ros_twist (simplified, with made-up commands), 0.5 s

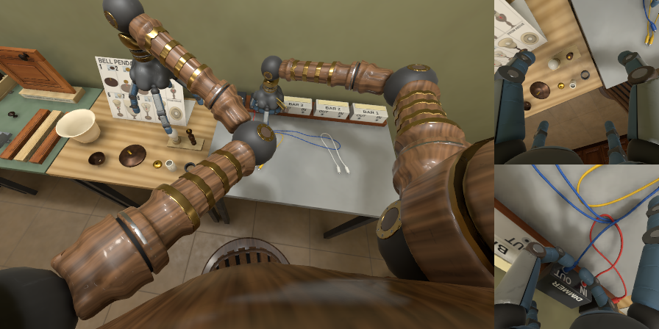R 768 -233 54, 16 -5 -99, 32 95 0, 19, tips 0 -19 163, 146 0 158, 0 20 163, -146 0 158. L 657 165 287, 0 0 -100, 0 -100 0, 195, tips 0 110 179, 110 0 179, 0 -110 179, -110 0 179. Base. Camera 103 -15 799, 47 -8 -88, -18 -98 0

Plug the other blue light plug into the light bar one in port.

right_twist: {linear: {x: -0.058, y: 0.018, z: 0.083}, angular: {x: 0.01, y: 0.02, z: -0.43}}
right_gripper: {position: 0.020}
right_thumb: {thumb_x: 0.000, thumb_y: 0.000, thumb_z: 0.000}
right_index: {index_x: 0.000, index_y: 0.000, index_z: 0.000}
right_middle: {middle_x: 0.000, middle_y: 0.000, middle_z: 0.000}
right_ring: {ring_x: 0.000, ring_y: 0.000, ring_z: 0.000}
left_twist: {linear: {x: 0.000, y: 0.000, z: 0.000}, angular: {x: 0.00, y: 0.00, z: 0.00}}
left_gripper: {position: 0.195}
left_thumb: {thumb_x: 0.000, thumb_y: 0.000, thumb_z: 0.000}
left_index: {index_x: 0.000, index_y: 0.000, index_z: 0.000}
left_middle: {middle_x: 0.000, middle_y: 0.000, middle_z: 0.000}
left_ring: {ring_x: 0.000, ring_y: 0.000, ring_z: 0.000}
cmd_vel: {linear: {x: 0.000, y: 0.000}, angular: {z: 0.000}}
